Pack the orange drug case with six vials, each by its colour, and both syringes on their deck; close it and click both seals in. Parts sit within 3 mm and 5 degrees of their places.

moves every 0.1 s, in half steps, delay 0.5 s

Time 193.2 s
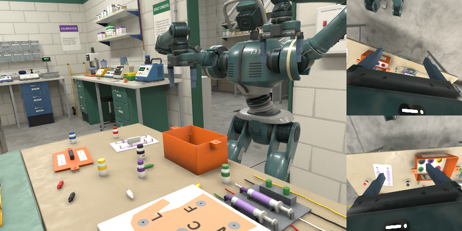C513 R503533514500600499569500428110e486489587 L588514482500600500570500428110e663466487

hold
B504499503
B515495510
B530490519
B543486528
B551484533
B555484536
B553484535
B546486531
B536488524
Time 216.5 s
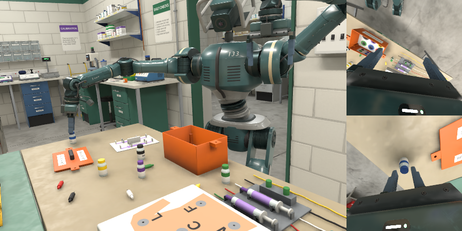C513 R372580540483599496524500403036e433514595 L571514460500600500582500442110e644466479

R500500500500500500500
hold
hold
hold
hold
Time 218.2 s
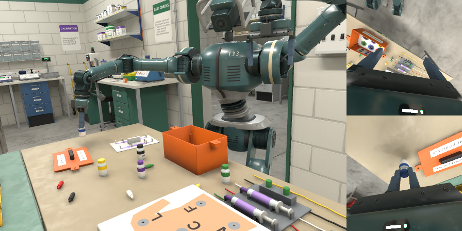C513 R393571528483598496524500403022e434509598 L571514460500600500582500442110e644466479

R595482447
R593480446
R594480444
R594480444
R595480447
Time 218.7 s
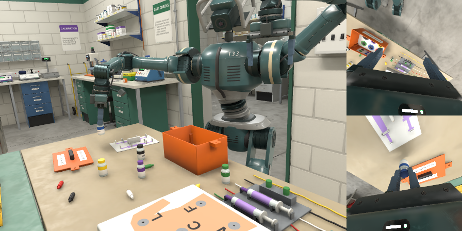C513 R419566513483598496524500403022e434505590 L571514460500600500582500442110e644466479

R595480447500500500500e522474424
R594482444
R594480444
R593480446
R591480445500500500500
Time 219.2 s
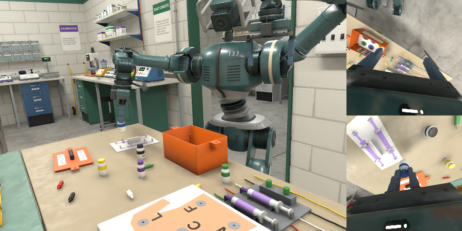C513 R445560498483598496524500403022e436500573 L571514460500600500582500442110e644466479

R593480446
R593480446e556482426
R593482446e565480427
R594488444
R590500447
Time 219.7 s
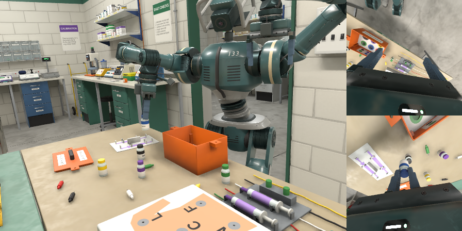C513 R471555483483598496523500403022e445495551 L571514460500600500582500442110e644466479

R571538459
R547572472
R523588486
R507586497
R499570502
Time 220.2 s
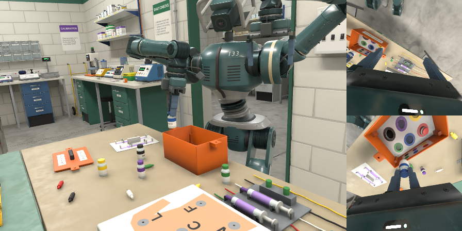C513 R496551468483598496523500403022e463492531 L571514460500600500582500442110e644466479

R499550502
R500526500
hold
R500500500
hold
